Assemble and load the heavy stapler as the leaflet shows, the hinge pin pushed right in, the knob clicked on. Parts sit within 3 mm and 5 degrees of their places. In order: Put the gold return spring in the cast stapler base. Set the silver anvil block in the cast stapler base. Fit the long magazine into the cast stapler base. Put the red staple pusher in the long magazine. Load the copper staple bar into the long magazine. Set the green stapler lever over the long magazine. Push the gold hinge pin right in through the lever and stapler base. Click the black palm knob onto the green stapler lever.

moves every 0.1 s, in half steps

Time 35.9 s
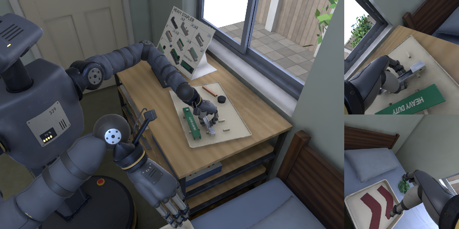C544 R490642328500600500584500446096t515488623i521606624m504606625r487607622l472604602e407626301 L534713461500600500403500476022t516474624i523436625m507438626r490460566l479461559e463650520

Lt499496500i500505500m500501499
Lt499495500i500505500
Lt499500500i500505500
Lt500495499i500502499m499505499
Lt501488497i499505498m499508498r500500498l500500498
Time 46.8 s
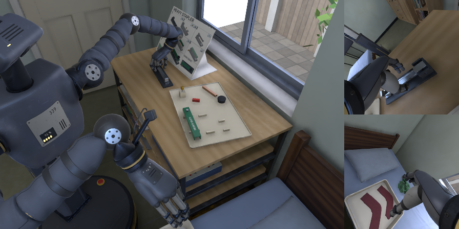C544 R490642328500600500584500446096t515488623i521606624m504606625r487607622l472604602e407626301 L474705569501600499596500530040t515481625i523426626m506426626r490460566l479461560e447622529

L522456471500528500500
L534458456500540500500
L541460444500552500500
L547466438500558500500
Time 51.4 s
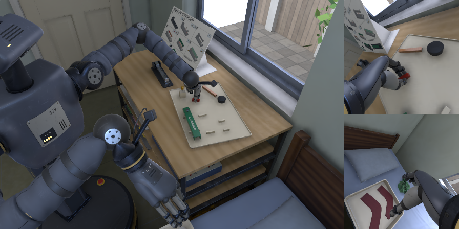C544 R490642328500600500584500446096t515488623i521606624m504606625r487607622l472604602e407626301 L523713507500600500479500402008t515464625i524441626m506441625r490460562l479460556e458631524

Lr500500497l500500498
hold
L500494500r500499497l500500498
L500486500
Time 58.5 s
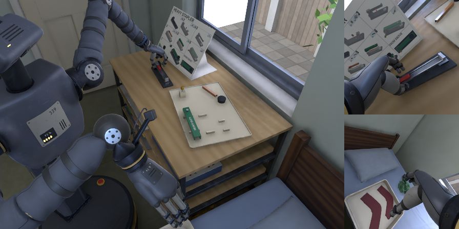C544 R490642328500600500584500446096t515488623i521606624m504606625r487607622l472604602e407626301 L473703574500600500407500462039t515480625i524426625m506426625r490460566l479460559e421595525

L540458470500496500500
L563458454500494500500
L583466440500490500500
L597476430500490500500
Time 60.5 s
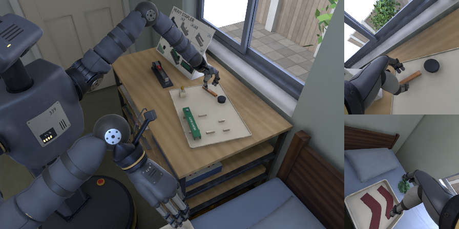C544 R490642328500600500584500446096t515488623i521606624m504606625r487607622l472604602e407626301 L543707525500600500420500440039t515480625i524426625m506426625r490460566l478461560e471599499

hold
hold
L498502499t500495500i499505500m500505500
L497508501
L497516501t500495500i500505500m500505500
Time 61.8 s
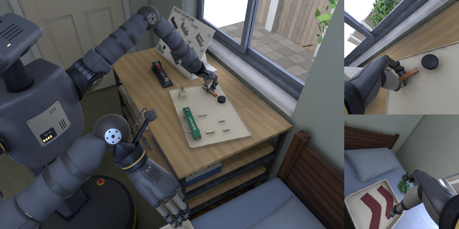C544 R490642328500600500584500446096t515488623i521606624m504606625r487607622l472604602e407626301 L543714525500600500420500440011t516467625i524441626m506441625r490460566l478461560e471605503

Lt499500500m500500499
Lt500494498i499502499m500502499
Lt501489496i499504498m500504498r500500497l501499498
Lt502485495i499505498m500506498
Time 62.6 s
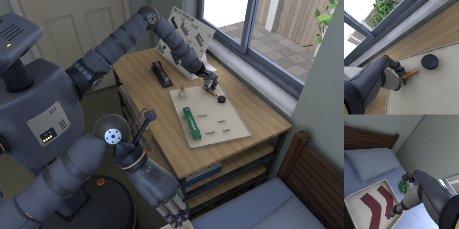C544 R490642328500600500584500446096t515488623i521606624m504606625r487607622l472604602e407626301 L543714525500600500420500440008t515465624i524442626m506442625r490460561l479460555e471605503

L500494500r500500497l500500498
L498484499
L497470501500502500500r500499497l500499498
L495460502500508500500
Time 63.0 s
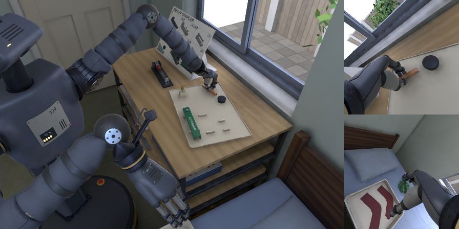C544 R490642328500600500584500446096t515488623i521606624m504606625r487607622l472604602e407626301 L542710525500600500420500440008t515465624i524442626m506442625r490460558l479460553e471602501

L486456507500520500500
L477456511500534500500r499499499l500499498
L466460515500548500500
L460464519500558500500
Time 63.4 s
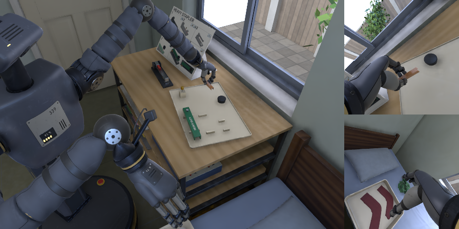C544 R490642328500600500584500446096t515488623i521606624m504606625r487607622l472604602e407626301 L538701527500600500408500461008t515465624i524442626m506442625r490459557l478459551e466594500

L457468522499564502500r500498499
L457468522499566502500
L458472520500566500500
L459478521500564500500
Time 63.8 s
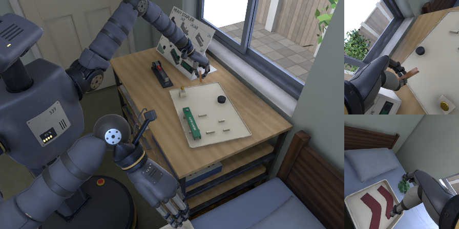C544 R490642328500600500584500446096t515488623i521606624m504606625r487607622l472604602e407626301 L530695531500600500400500503008t515465624i524442626m506442625r490457556l478458551e460591504

L459486523499564502500e492516523
L459492523499564502500e495524524
L459498521500564500500e497532530
L458500520499564502500e500536529
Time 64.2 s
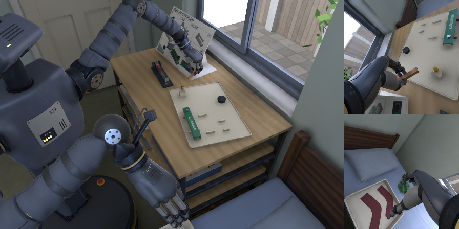C544 R490642328500600500584500446096t515488623i521606624m504606625r487607622l472604602e407626301 L520692537500600501416500554008t515465624i524442626m506442625r490457556l478458551e458595509

L457500522499566502500e501538527
L459500523500566500500e503540526
L459500521498564499500
L459500521499564502500
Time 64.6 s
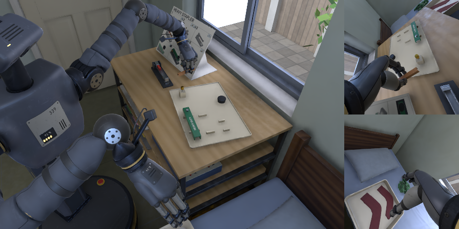C544 R490642328500600500584500446096t515488623i521606624m504606625r487607622l472604602e407626301 L512692541501600501447500585008t515465624i524442626m506442625r490457556l478458551e458603515

L459500521499564502500
L459500521499564502500
L458500520499564502500
L458500520500564500500
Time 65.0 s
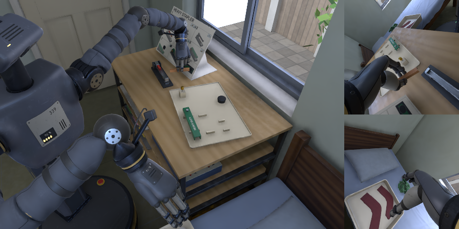C544 R490642328500600500584500446096t515488623i521606624m504606625r487607622l472604602e407626301 L502692546500600500498500600008t515465624i524442626m506442625r490457556l478458551e459611518

L459502521500564500500
L459504521502566501500
L458508520501566503500i498508497
L458510520499564502500
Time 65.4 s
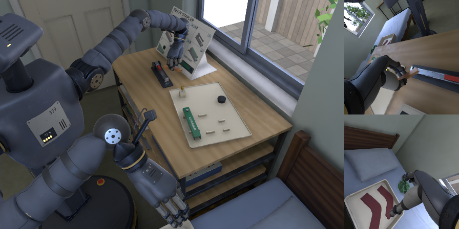C544 R490642328500600500584500446096t515488623i521606624m504606625r487607622l472604602e407626301 L492693551500600500546500589008t515465624i524442626m506442625r490457556l478458551e460614518

L459512521500564500500e510490489
L459512521500564500500
L460514519502562501500
L465516519502556501500
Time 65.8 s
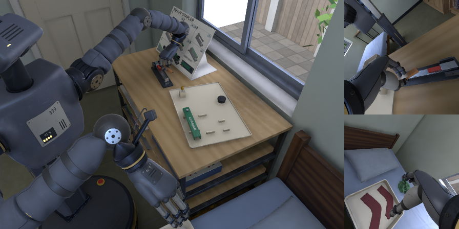C544 R490642328500600500584500446096t515488623i521606624m504606625r487607622l472604602e407626301 L484696555500600500582500558008t515465624i523442626m506442625r490457556l478458551e461611516

L472522513500544500500
L481526509500530500500
L491522505500514500500
L496516503
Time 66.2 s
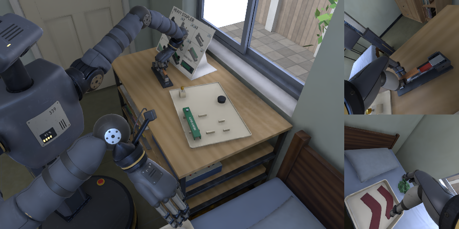C544 R490642328500600500584500446096t515488623i521606624m504606625r487607622l472604602e407626301 L479701557500600500593500537008t515465624i523442626m506442625r490457556l478458551e461609515

hold
L498502499502500501500
hold
hold
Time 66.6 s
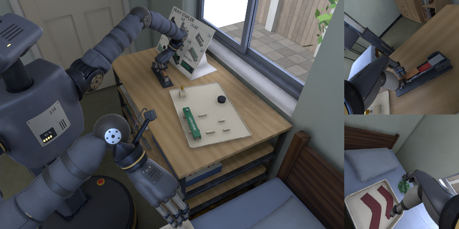C544 R490642328500600500584500446096t515488623i521606624m504606625r487607622l472604602e407626301 L479703557500600501593500537008t515465624i523442626m506442625r490457556l478458551e462610516

hold
L500500500497500496500
L498498499496500489500
L496498498497498479500
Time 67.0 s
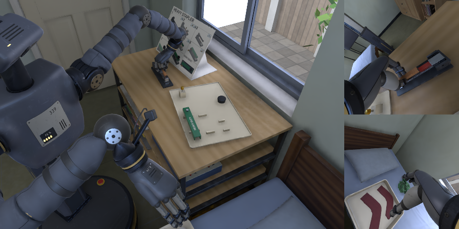C544 R490642328500600500584500446096t515488623i521606624m504606625r487607622l472604602e407626301 L479703557505600499593495537008t515465624i523442626m506442625r490457556l478458551e461609516

L495498497496498470500
L493498497496498467500
L493500497496498471500
L496504498497498479500
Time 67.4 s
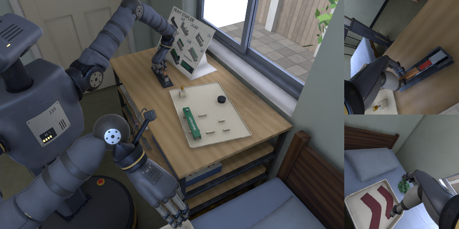C544 R490642328500600500584500446096t515488623i521606624m504606625r487607622l472604602e407626301 L479702557527596497589476539008t515465624i523442626m506442625r490457556l478458551e454601517

L498506499
L498504499499500497500
L498502499
L498500499498502504500
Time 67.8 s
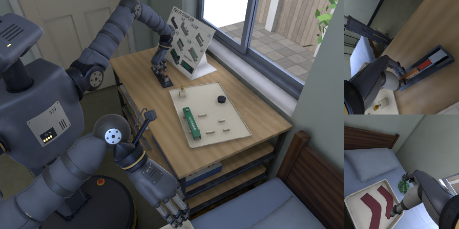C544 R490642328500600500584500446096t515488623i521606624m504606625r487607622l472604602e407626301 L479703556530595496588474539008t515465624i523442626m506442625r490457556l478458551e452600517

L497500501496502509500
L503502504493502519500
L508502506489504528500
L508502506488506530500
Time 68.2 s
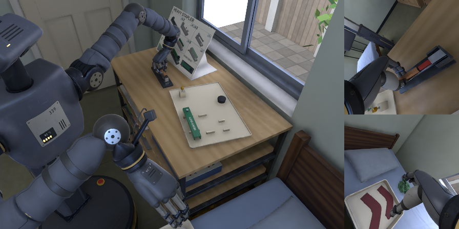C544 R490642328500600500584500446096t515488623i521606624m504606625r487607622l472604602e407626301 L479704557514598489592491538008t515465624i523442625m506442625r490457556l478458551e456607519

L506504505491504524500
L503502504497502516500t501488496
L501502503503502508500
L500504500511500505500
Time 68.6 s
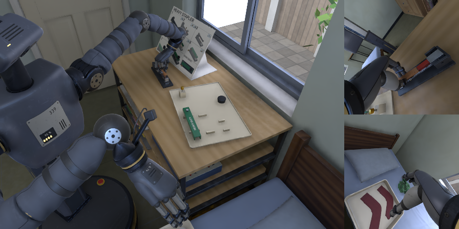C544 R490642328500600500584500446096t515488623i521606624m504606625r487607622l472604602e407626301 L479704558503599488593501536008t515465624i523442625m506442625r490457556l478458551e459616520

L500508496517500506500
L503508495517500506500
L503506495514500504500
L502504496507500503500
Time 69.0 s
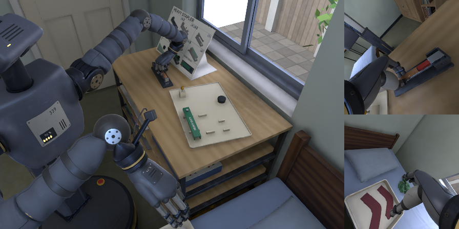C544 R490642328500600500584500446096t515488623i521606624m504606625r487607622l472604602e407626301 L479706557500600498593501536008t515466624i523442625m506442625r490457556l478458551e461614518

L501500498504500502500
hold
hold
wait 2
Lt500494499i500504499m500503499
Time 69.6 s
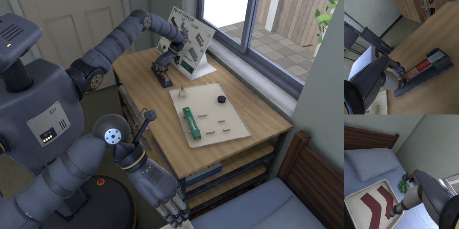C544 R490642328500600500584500446096t515488623i521606624m504606625r487607622l472604602e407626301 L479706557499600500593501536008t515466624i523442625m506442625r490457556l478458551e461613518

Lt501500500i500501500m500501500
Lt500501500i500498500m500498500
Lt500502500i499497500m500497500
Lt500503500i500496500m500496500
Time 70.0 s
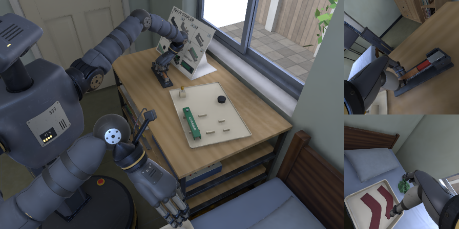C544 R490642328500600500584500446096t515488623i521606624m504606625r487607622l472604602e407626301 L479706557499600500593501536012t515468625i523441626m506440625r490457556l478458551e461613518

Lt500507500i500492500m500492500r500501502l500501501
Lt500515500i500484500m500485500r500504504l500502505
Lt500521500i500480500m500480500r500501505l500501504
Lt500516500i500483500m500483500r500501503l501502504
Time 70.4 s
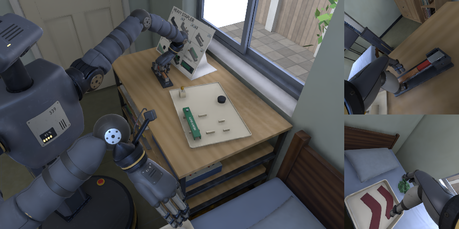C544 R490642328500600500584500446096t515488623i521606624m504606625r487607622l472604602e407626301 L479706557499600500593501536040t515481625i523426626m506426625r490460559l478460554e461613518

Lr500499505l501501504
Ll501501504
Ll500499503
Lr500500502l500500502
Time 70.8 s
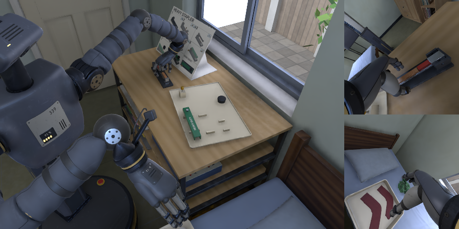C544 R490642328500600500584500446096t515488623i521606624m504606625r487607622l472604602e407626301 L479706557499600500593501536059t515490625i523416626m506416625r490459564l479461559e461613518

Ll500500501
Lr500501501
Lr500501501
L498496499
L498490499
L502480496
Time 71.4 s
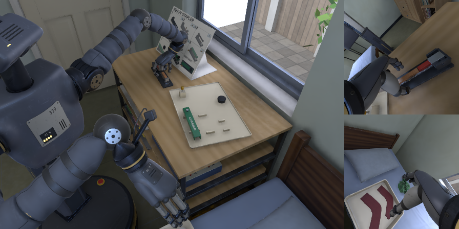C544 R490642328500600500584500446096t515488623i521606624m504606625r487607622l472604602e407626301 L479705557499600500593501536059t515490625i523416626m506416625r490460566l478461560e461613517

L506468487
L513460468500502500500
L521460441e505452469
L531464415500504500500e508446460
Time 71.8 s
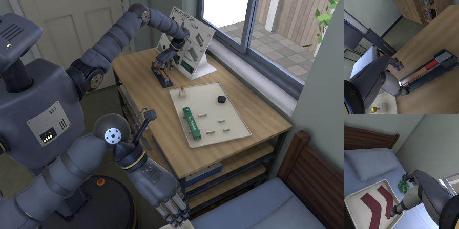C544 R490642328500600500584500446096t515488623i521606624m504606625r487607622l472604602e407626301 L482698550499600500593501536059t515490625i523416626m506416625r490460566l478461560e461605513

L538470394500504500500e509450458
L542478385498504499500e510458459
L544486382498506499500
L545492380
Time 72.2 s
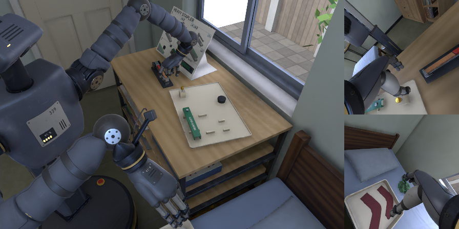C544 R490642328500600500584500446096t515488623i521606624m504606625r487607622l472604602e407626301 L490693530499600500595501533059t515490625i523416626m506416625r490460566l478461560e464595504

L545498380498504499500
L547500381498506499500
L547500381e533498453
L545504380498504499500e538502447
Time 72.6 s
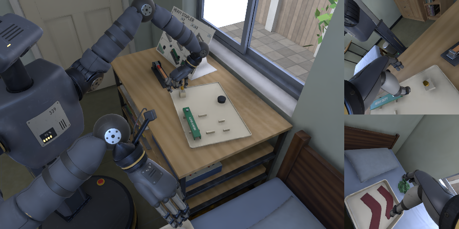C544 R490642328500600500584500446096t515488623i521606624m504606625r487607622l472604602e407626301 L501693500499600500596501528059t515490625i523416626m506416625r490460566l479461560e469593495

L545512380498506499500e537516458
L545522384e536528470
L542532391498504499500e539540472
L537536407e536542475
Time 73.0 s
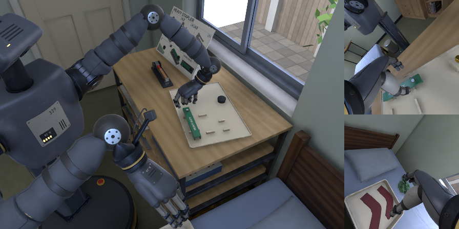C544 R490642328500600500584500446096t515488623i521606624m504606625r487607622l472604602e407626301 L510697475499600500597501524059t515490625i523416626m506416625r490460566l478461560e478599486

L528536429499502497500
L518530456
L510522478
L503512493
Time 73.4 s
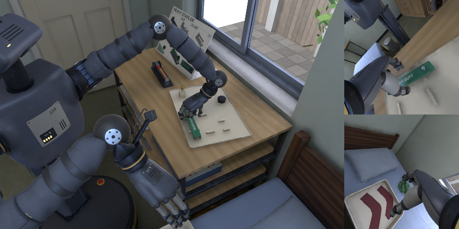C544 R490642327500600500584500446096t515488623i521606624m504606625r487607622l472604602e407626301 L515704464500600500597500524059t515490625i523416626m506416625r490460566l478461560e484605480

hold
L499500502498502499500
hold
L500498500500500500500
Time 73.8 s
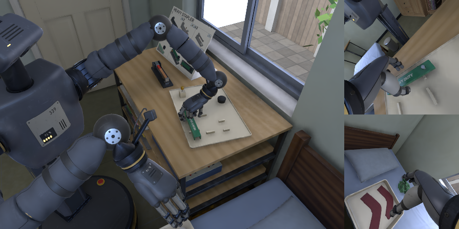C544 R490642328500600500584500446096t515488623i521606624m504606625r487607622l472604602e407626301 L515704464500600500597500523059t515490625i523416626m506416625r490460566l478461560e484605480

hold
L500500500
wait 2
L500504500t500496500i500504500m500505500
L500510500
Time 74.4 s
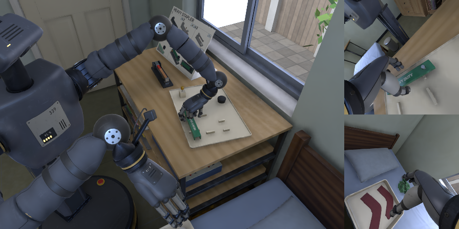C544 R490642328500600500584500446096t515488623i521606624m504606625r487607622l472604602e407626301 L515705464500600500597500523056t515489625i523418626m506418625r490460566l478461560e484605480

L499516502i500504500m500505500
L497522501t500497500i500505500m500505500
L498524499t500496500i500505500m500505500
L498524499i500505500m500505500
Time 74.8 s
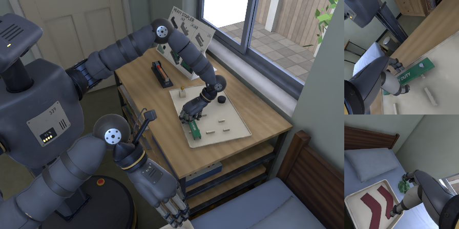C544 R490642328500600500584500446096t515488623i521606624m504606625r487607622l472604602e407626301 L515710464500600500597500523046t515485625i523424626m506424625r490460566l478461560e485608480

L500518500t500496500i500506500m500505500
L500510500t500495500i500506500m500505500
L500504500i500506500m500505500
Lt499495500i500506500m500505500
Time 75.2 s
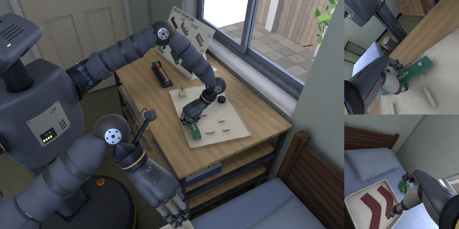C544 R490642328500600500584500446096t515488623i521606624m504606625r487607622l472604602e407626301 L515712464500600500597500523034t516480625i523430626m506430625r490460566l478461560e486610479

Lt499494500i500506500m500505500
Lt500494500i500501500m500505500
Lt500498499i500502499m500501499
Lt501492498i500505498m500503498r500500499l500500499
Lt501486496i499509498m500506497r500500497l501500497
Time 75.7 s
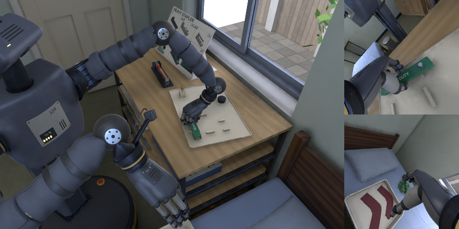C544 R490642328500600500584500446096t515488623i521606624m504606625r487607622l472604602e407626301 L515712464500600500597500523028t515477625i524433625m506433625r490460566l478461559e486610480

Lt502481495i499510497m500509497
Lr500500497
Lr500500497l501499497
hold
Li499509498r500500497
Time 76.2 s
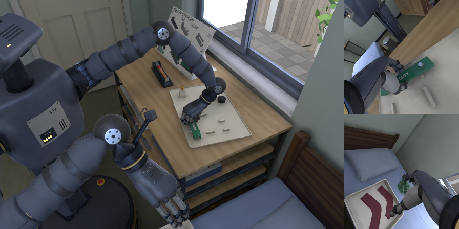C544 R490642328500600500584500446096t515488623i521606624m504606625r487607622l472604602e407626301 L515712464500600500597500523027t515476624i524434625m506434625r490460561l479460555e486610480

Lr500500497l500500498
hold
hold
L497498501r500499498l500499498
hold
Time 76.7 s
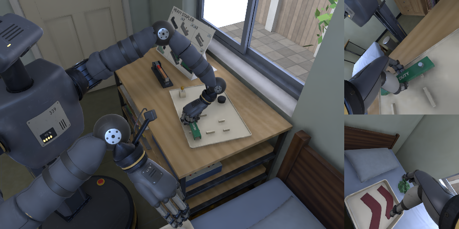C544 R490642328500600500584500446096t515488623i521606624m504606625r487607622l472604602e407626301 L515712464500600500597500523027t515476624i524434625m506434625r490460558l479460553e486610480

hold
Lr499499499l500499499
hold
L500494500
L500488500r500498499
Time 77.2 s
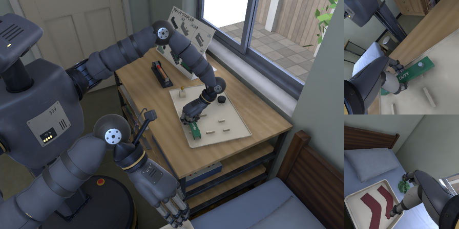C544 R490642328500600500584500446096t515488623i521606624m504606625r487607622l472604602e407626301 L515711464500600500597500523027t515476624i524434626m506434625r490459556l478459551e486609480

L500478500
L498466499
L497454501500498500500
L496446503500496500500
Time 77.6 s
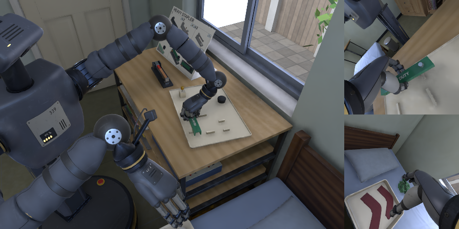C544 R490642328500600500584500446096t515488623i521606624m504606625r487607622l472604602e407626301 L514703464500600500597500524027t515476624i524434626m506434625r490457556l478459551e484605481

L494448513500488500500
L490458526502474501500
L485470542502460501500
L481480555500448500500
